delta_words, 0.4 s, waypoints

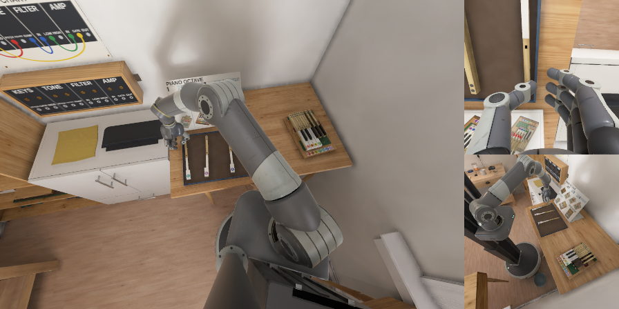R -307 857 497, -5 100 -1, -98 -5 -18, 16, tips 0 -21 176, 30 18 178, 0 18 178, -30 18 178. Base. Camera 919, 0 90 44, 100 0 0

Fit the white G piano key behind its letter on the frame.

R down 21 away 2 tipaway 0 open 1t500500500i500499500m500499500r500500500 B500500500
